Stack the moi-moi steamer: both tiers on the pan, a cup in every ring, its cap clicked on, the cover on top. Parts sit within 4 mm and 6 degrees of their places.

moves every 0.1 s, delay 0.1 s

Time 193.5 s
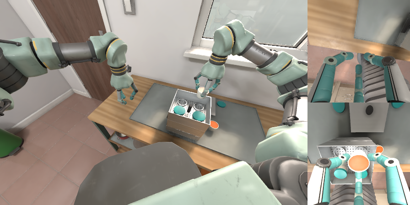C546 R558584353500600500555500416048t500468646i528516646m473515646e611548317 L466591345500600499595500530031t500523646i521488647m480488646e411526301

R452497508501516500500e463498529
R466498505501512501500e473502520
R481500502e483503512
hold
R498500499t500513496i485490494
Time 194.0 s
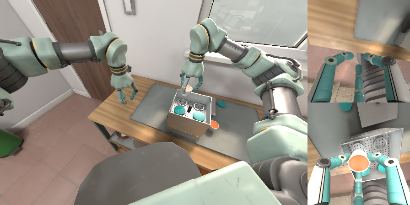C546 R542584356500600500538500407048t500468646i528516646m473515646e602548325 L466591344500600499595500530031t500523646i521488647m480488646e411526301

hold
hold
hold
R500511499
R500525498500500499500m514490495
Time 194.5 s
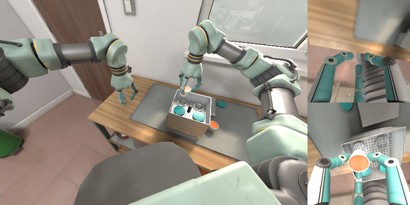C546 R542585356499600501538501407048t500468646i528515646m473516646e602549325 L466591345500600499595500530031t500523646i521488647m480488646e411527301

R500537498499500499500
R500539498
R499533499
R499525499t500510497i488493496m511493496
R499514498t500503499i496498499m504498499
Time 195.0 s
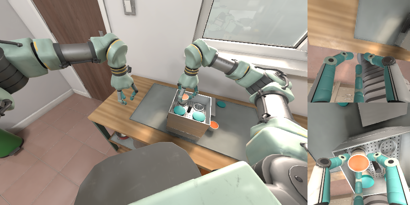C546 R542601356500600499538499407048t500467646i528515646m473515646e602558324 L466591344500600499595500530031t500523646i521488647m480488646e411527301

R499506498t500499500i501500500m499500500
Rt500498500i502501500m498501500
Rt500497500i503501500m497501500
Rt500496500i503502500m497502500
Rt500496500i503502500m496503500
R500499499i503502500
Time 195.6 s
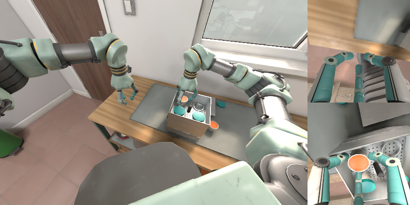C546 R542603356500600500538500407057t500463646i532517646m469517646e603559324 L466591345500600499595500530031t500523646i521488647m480488646e411527301

hold
Ri501501500
R499496499m499500500
R499482499
R499466499t500498500i502502500m497502500
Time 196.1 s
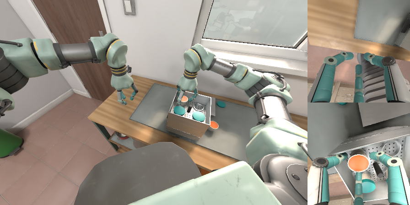C546 R542601356500600500538500407062t500461646i534519646m467519646e603558324 L466591345500600499595500530031t500523646i521488647m480488646e411527301

R501453503501498500500
R503450510501496500500t500498500
R508461523500493500500
R512477536500491500500
R516498548500490500500
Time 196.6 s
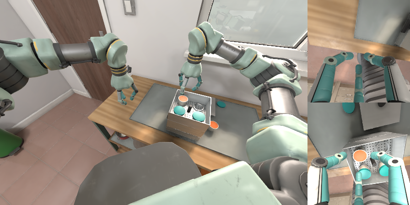C546 R545585363500600500544500410067t500459646i535521646m464521646e601546326 L466591345500600499595500530031t500523646i521488647m480488646e411527301

R518512554501489500500
R519522556501488499500
R519527555501487499500
R516536548501487499500
R513545541501487500500
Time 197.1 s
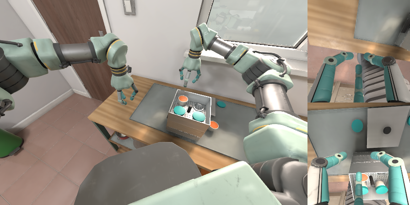C546 R552594386500600499559499419067t500459646i536521646m464521646e593547330 L466591344500600499595500530031t500523646i521488647m480488646e411527301

R511554532501487500500e479532510
R509559527501487500500
R508562524501487500500
R507560522501488500500
R506552518502490500500
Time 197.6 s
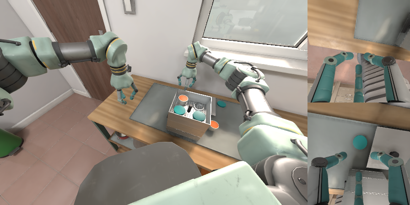C546 R557618399500600499573500432067t500459646i536521646m464521646e584559334 L466590344500600499595500530031t500523646i521488647m480488646e411526300

R504541513502493500500
R502526507
R501513502
hold
hold
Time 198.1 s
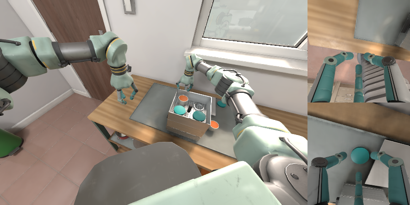C546 R558630403500600500578500437067t500459646i536521646m464521646e580565335 L466590344500600499595500530031t500523646i521488647m480488646e411526300

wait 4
R499498497
hold
hold
hold
R501507498
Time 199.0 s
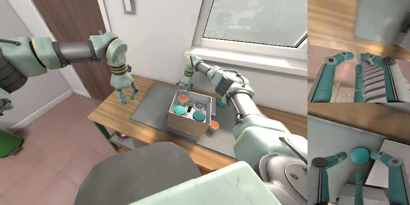C546 R558630403500600501577501437067t500459646i536521646m464521646e580565335 L466590344500600499595500530031t500523646i521488647m480488646e411526300

R503515497499500499500
R503520497
R501518498t500504500i497498500m503498500
R500513498i496497500m504497500
R500507498t500504500
